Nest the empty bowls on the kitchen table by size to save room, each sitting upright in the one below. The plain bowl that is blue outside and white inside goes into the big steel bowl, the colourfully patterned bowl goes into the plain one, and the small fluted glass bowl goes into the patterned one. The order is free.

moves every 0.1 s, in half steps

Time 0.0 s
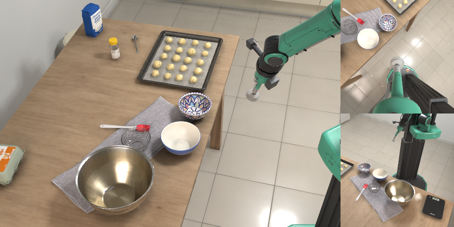C545 R557749520489593536584490553040e613633461

hold
R500504500
R500512500e500512500
R498524500e500526500
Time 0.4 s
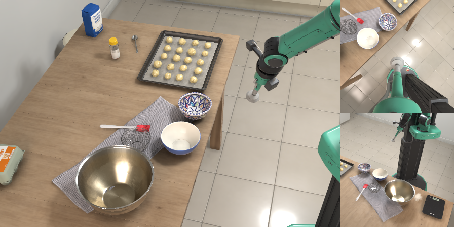C545 R557751520489593536584490553040e613634461

R498534500e500536498
R498544500e498540502
R500550500e495542503
R500548500e495542503
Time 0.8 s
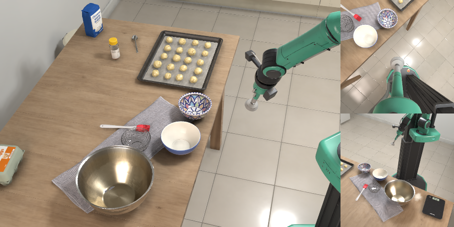C545 R557760520489593536584490553040e612642462

R500542502e498540502
R500536500e502540498
R498538500e502540498
R498540500e500542500
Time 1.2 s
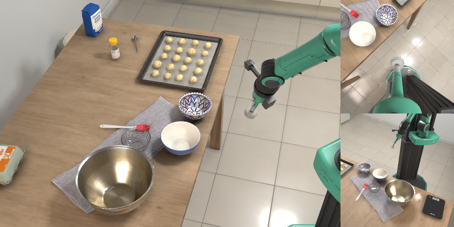C545 R557770520489593536584490553040e612651462

R498542500e500542500
R500542500e500542500
R500542500e500542500
R500540500e500542500
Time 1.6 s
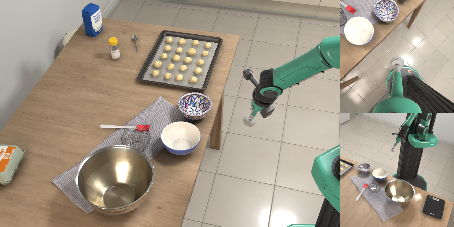C545 R557778520489593536584490553040e612660462

R500538500e502542498
R500540500e500542500
R498540500e500540500
R498540500e500542500
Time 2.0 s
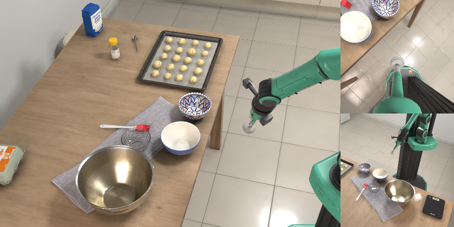C545 R557787520489593536584490553040e612669462

R500536502e502540498
R500530500e507538495
R500518500e507528495
R498506500
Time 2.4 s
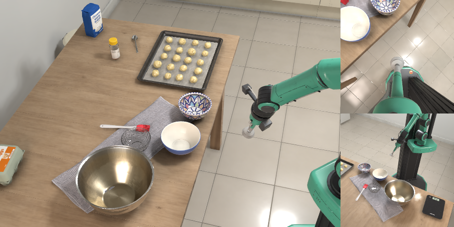C545 R557794520489593536584490553040e613677461

hold
hold
hold
hold
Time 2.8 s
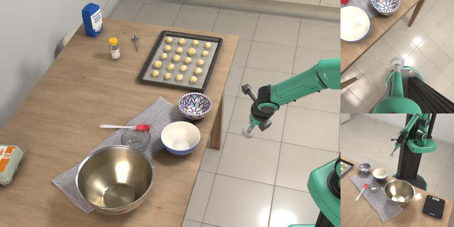C545 R557794520489593536584490553040e613677461

R479502504500498502500
R451502509499494506500
R422502514498492510500
R401504516497492514500
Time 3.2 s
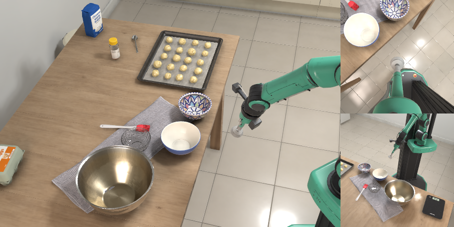C545 R545794522482592534582495557040e608678464

R393506517497492518500
R393506519496494520500
R392508521496496522500
R394514521496498522500
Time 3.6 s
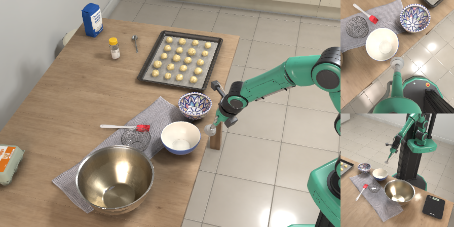C545 R521796526469590531580508559040e596683471

R394522521496498522500
R401528520496498520500
R427532519495498513500
R455530514496498509500
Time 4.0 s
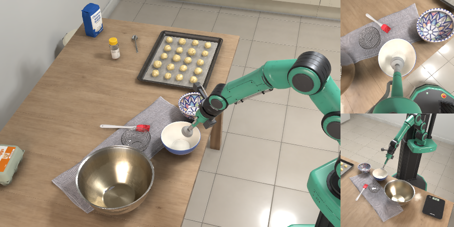C545 R503802531459587527578518560040e584692479

R480518509
R496506501
hold
hold
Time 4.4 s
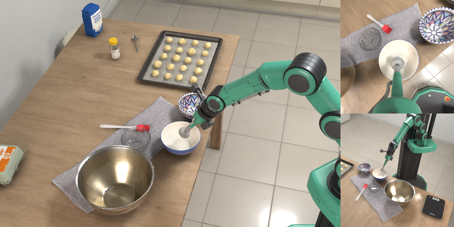C545 R501804531457586527578520560040e582694480

hold
hold
hold
R500498498
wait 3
R493516505500500500460
R484536511
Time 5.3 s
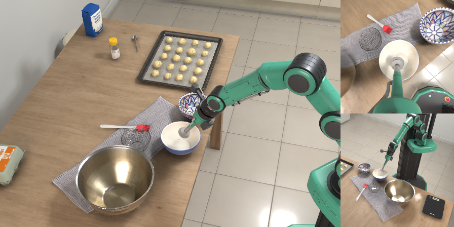C545 R500805532457586527578520560040e581695481

R474560520
R467570524
R472564521
R477544514
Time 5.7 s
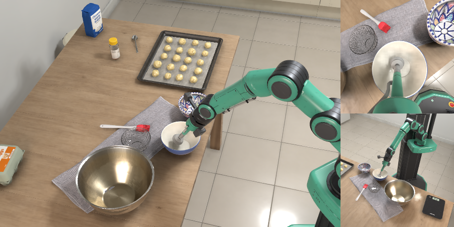C545 R494819536458587527578520560000e573705486

R484530509502502502500
R488522508
R491518506
R493524505
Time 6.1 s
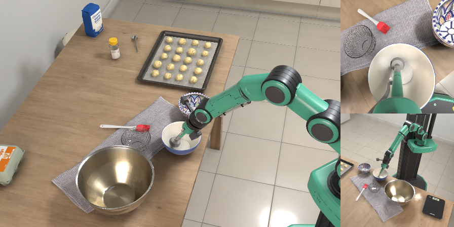C545 R491823538457586528578520559000e569711488

R493522505
hold
hold
hold
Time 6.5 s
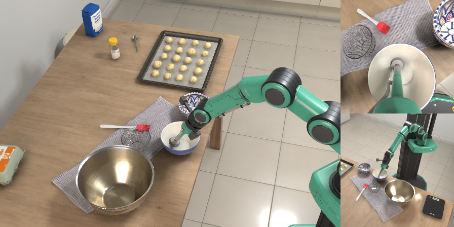C545 R491824538458586528578519559000e569712489

R500502500
R500482500
R502448498
R501412496
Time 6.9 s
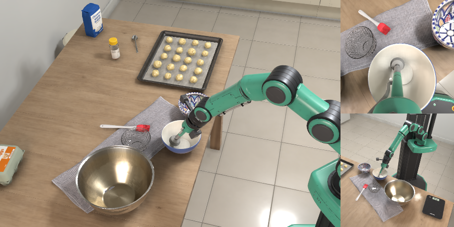C545 R491819538457586528578520560000e571709488

R499398492500498500500
R493394484
R479402472498494498500
R463416459498490498500
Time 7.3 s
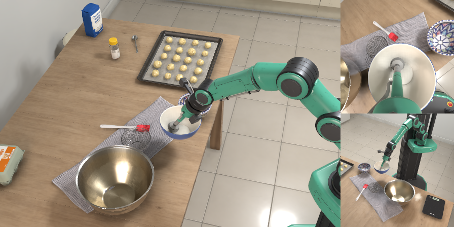C545 R490800535456585527577520561000e577698482

R445434445498488500500
R433450435500486500500
R430474430500484500500
R427482432498484500500
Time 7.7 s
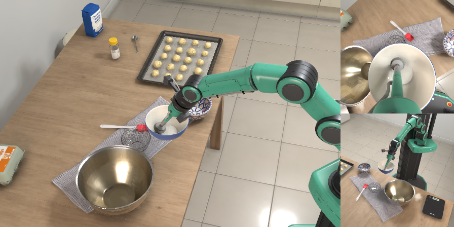C545 R479787522454586523570519569000e575697476

R441494444498486500500
R456498461500490500500
R477498482
R491498494
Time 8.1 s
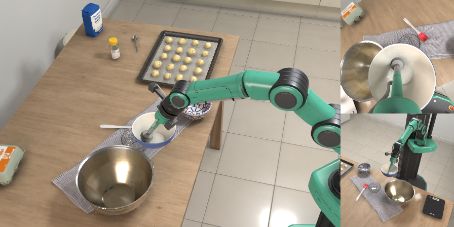C545 R468785511452586518563519575000e570701474

R498500502498502502500
R498500502
hold
hold
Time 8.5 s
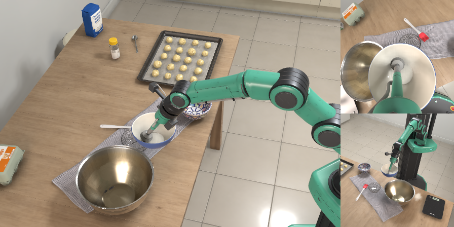C545 R468785511452586518563520575000e570701474

hold
R496502501
R495502503
R495502503
hold
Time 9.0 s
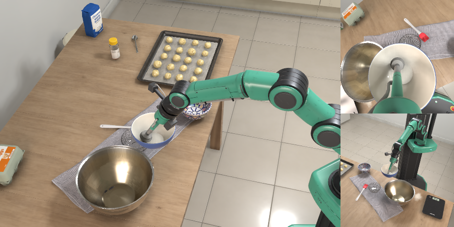C545 R467786511452586518563520575000e570701474

hold
R482500487500498498500
R465500471500494498500
R446500451500490500500
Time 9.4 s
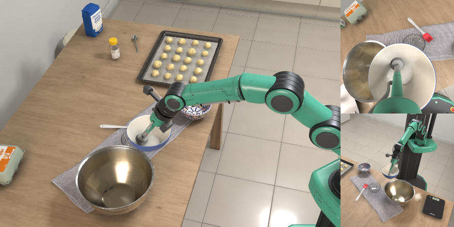C545 R464786508452586517562520576000e567703473

R432500437498488500500
R424504429498486500500
R422510429500486502500
R427522434500488502500
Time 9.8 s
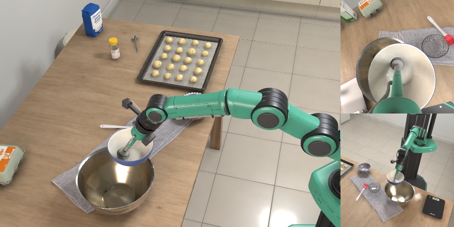C545 R447787491450586511552520583000e558714469

R428532436500488502500
R437556446500490502500
R447574456500492502500
R466588475
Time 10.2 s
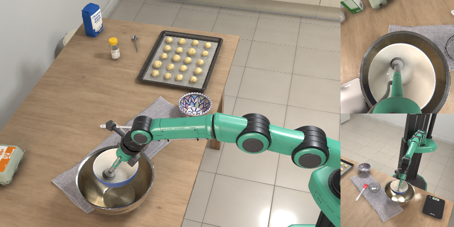C545 R436801480449586507546520586000e549733465

R482592488
R490586498
R494568501
R496546501
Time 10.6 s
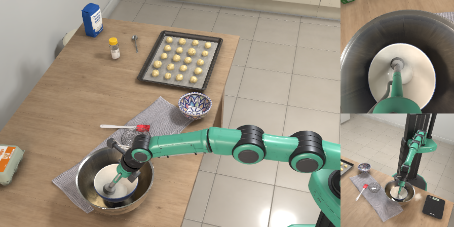C545 R435818479449586507546520586000e546744464

R496530501
R496522501
R498522502
R496514501
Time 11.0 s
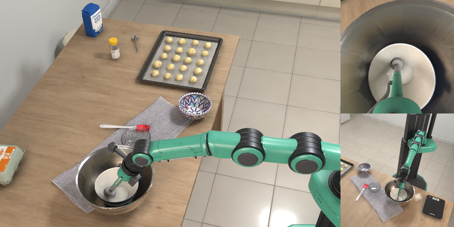C545 R435822479448585508546520586000e546748464

hold
R498512502
hold
hold
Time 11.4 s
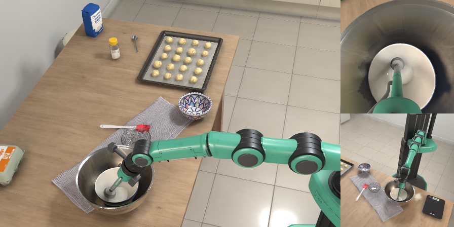C545 R435822479448585508546520586000e546748464

R498512502498498500530
R498508502
R501492504
R507466507
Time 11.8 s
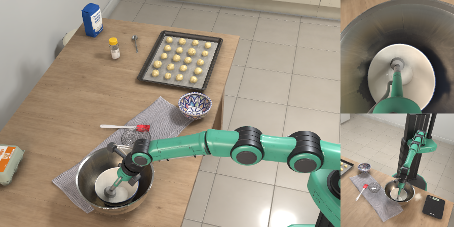C545 R435822480449586507546520587040e546746465

R517422509500502500500
R527398509500504500500
R532390514
R537396521500504500500
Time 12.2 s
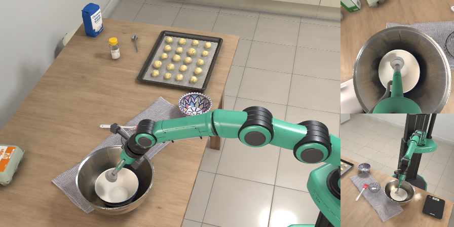C545 R440800483448585508547520586040e551727465

R544406535500506498500
R553420553500510498500
R563446569498514498500
R571466578498516500500
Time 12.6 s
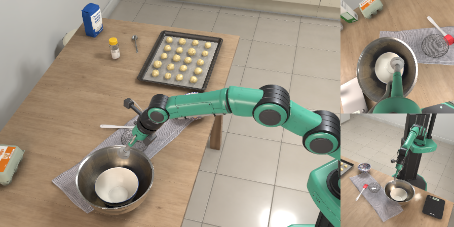C545 R452786495450586512555521581040e560710468

R570484582500516500500
R570494584500516498500
R571498586500518498500
R571500586500518498500
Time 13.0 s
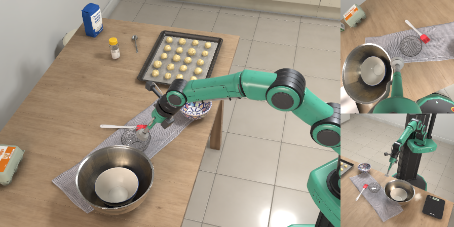C545 R465785512451586517563521575040e570701474

R570498586500518498500
R570498586500518498500
R570498584500518500500
R571500586502520500500
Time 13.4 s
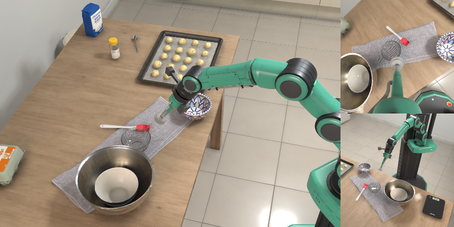C545 R482785533455586524574521564040e577697479

R571502586502522498500
R570506584500520498500
R568514584500520500500
R568524584500520500500
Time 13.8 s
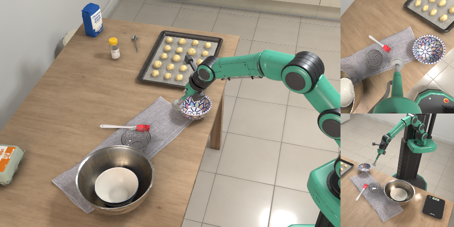C545 R495786550459586530582521554040e582696485

R567536579500518498500
R563548577500518498500
R560558574502518498500
R555558567502516500500
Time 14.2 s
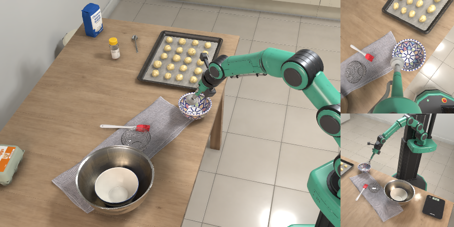C545 R508796567464586535588520542040e584701493

R545550553502512500500
R530536536502508500500
R515518517
R506504503500502500500
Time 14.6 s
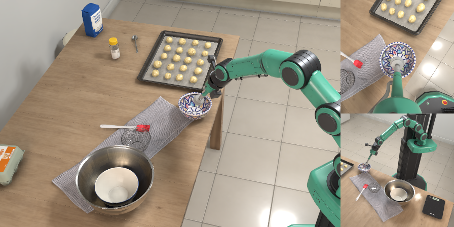C545 R516805576466586538591520536040e584705499

hold
hold
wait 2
R501498496
R503496494
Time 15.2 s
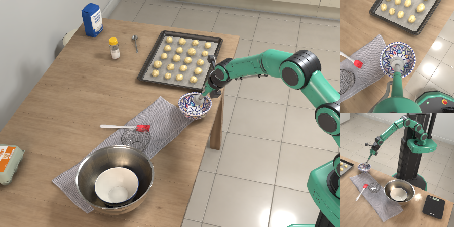C545 R516805576466586538591520536040e584705499

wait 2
R500498498
hold
R500500500500500500460
R495514507
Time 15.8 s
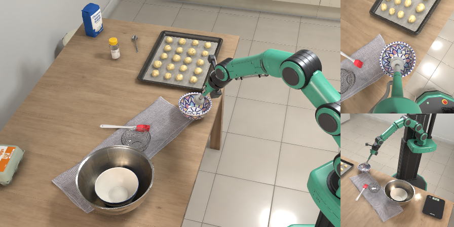C545 R516805575466586538591520536040e585705498

R487534514
R477556524
R472566531
R475560528
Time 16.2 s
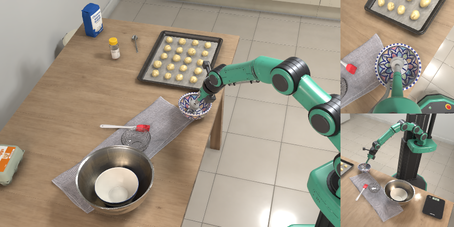C545 R511818581466586537591520536000e580715504

R482542519
R488528512
R492522509
R492516509
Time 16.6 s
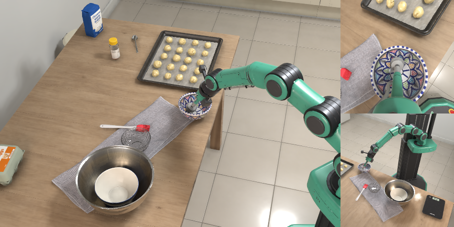C545 R508823584466586538591520536000e577723507

R493518507
R495516503
hold
hold
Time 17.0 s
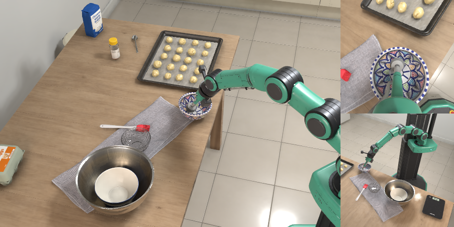C545 R508824585466586538591520536000e576727508

R498500502
R498480500
R500446498
R501416496
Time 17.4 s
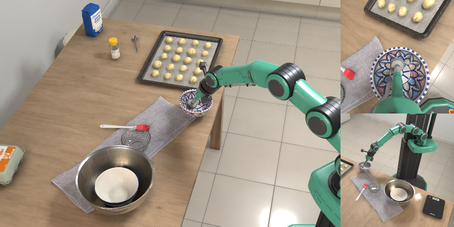C545 R508819585466586538591521536000e577723507

R498398489
R493400482498498498500
R483406468498494498500
R472416454498490498500
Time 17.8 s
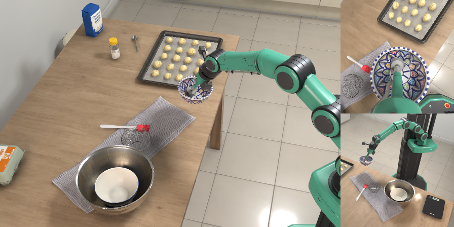C545 R506795579464585538590521538000e580710501

R458434439498488498500
R448452427498484498500
R444470420498482498500
R440482418498482498500
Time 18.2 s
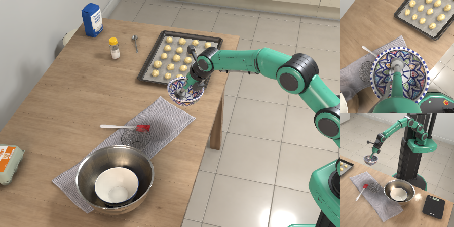C545 R497786565461586535586520547000e579703493

R438492417498482498500
R438498417498480500500
R438500415498480500500
R438500417498482500500
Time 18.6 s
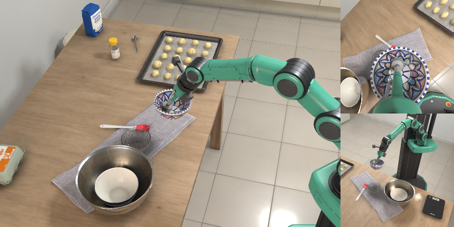C545 R484785546457586529579520558000e575702486

R436500415498482498500
R436502417498480498500
R438500417498480500500
R441500422498482500500
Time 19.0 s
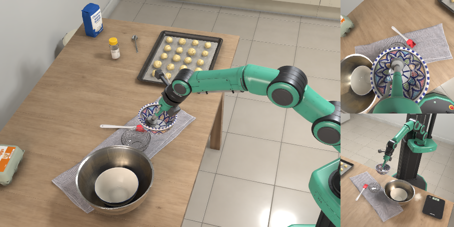C545 R470785525453586522570520569000e570704480

R451500436500486500500
R466500455500490498500
R482500478
R493500495
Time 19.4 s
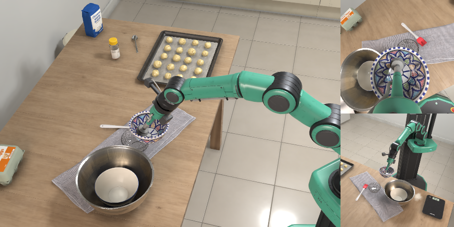C545 R464785517453586520566519573000e567706476

R498500502498498500500
R498500502
R498500500498498498500
hold
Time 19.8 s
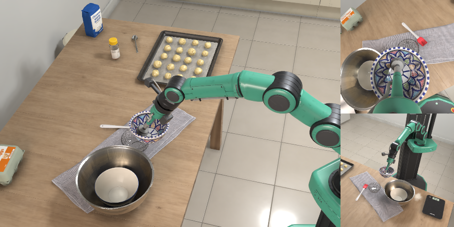C545 R464785517452586519565520573000e567706476

hold
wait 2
R495502503
R495504505
hold
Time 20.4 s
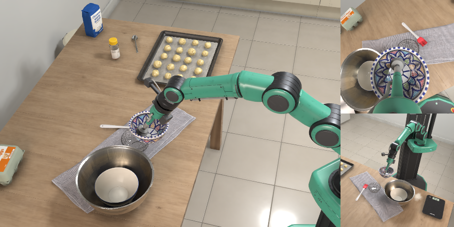C545 R464786518452586519565520573000e566707477

hold
hold
R484500485500496498500
R470500466498492498500
R453500445498488498500
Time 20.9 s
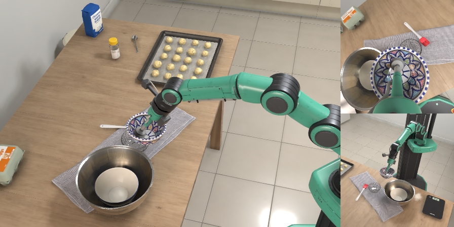C545 R461786514452586518564520575000e565708476

R440502428500486498500
R436504419500484498500
R436508419498484498500
R435518423498484500500
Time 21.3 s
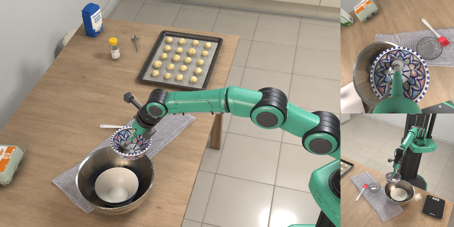C545 R448786497451586513555520581000e557717470

R438532428500484500500
R445554435500486500500
R453570447498490500500
R468586466498494500500
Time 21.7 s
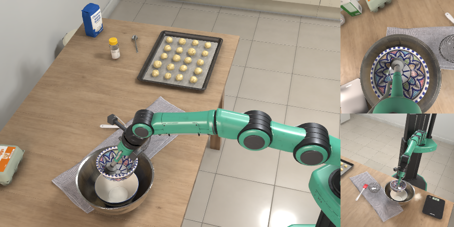C545 R438795484450586508548520585000e548735466

R481592484500496500500
R491586494
R494570501
R496548501
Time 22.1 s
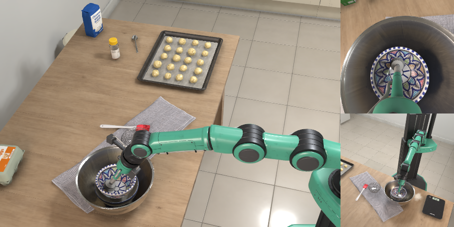C545 R435815480449586507546520586000e546745465

R498532502
R498522502
R498524502
R496516501
